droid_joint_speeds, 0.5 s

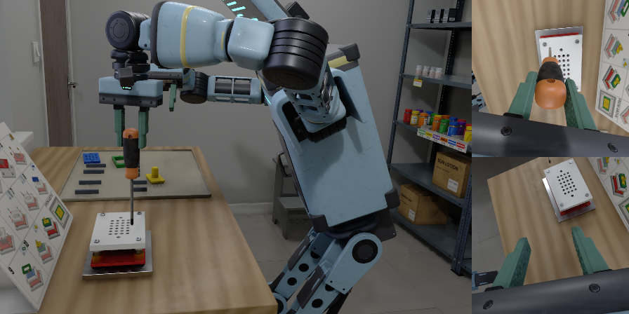R joints 109 9 -60 92 -85 78 -8, 450 123 309, -2 67 -74, 100 2 -1, 52. L joints -9 121 40 95 -64 92 106, 462 427 285, 1 0 -100, 99 -14 1, 33. Torso joints 443. Base. Camera 288 1273 491, -4 -96 -26, -100 3 5

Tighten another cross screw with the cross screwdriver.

[0.00, 0.00, 0.00, 0.00, 0.00, 0.00, 0.00, 0.53, 0.11, -0.01, -0.11, 0.07, 0.03, -0.03, 0.69, 1.00, 0.000, 0.000, 0.000, 0.000]
